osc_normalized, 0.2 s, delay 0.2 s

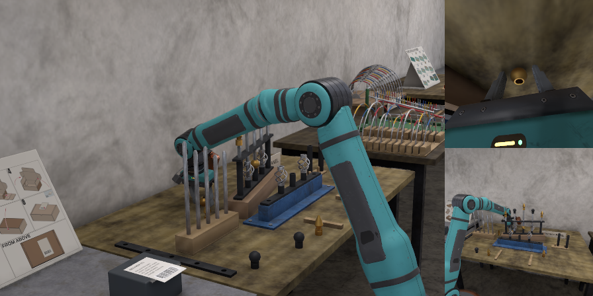R 847 -70 778, 5 -25 -97, 98 17 0, 55. Base. Camera -493 1232 1410, 67 -70 -23, -73 -68 -3

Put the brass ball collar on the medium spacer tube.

[-0.004, 0.004, -0.004, 0.000, 0.000, 0.000, 1.00, 0.000, 0.000, 0.000]
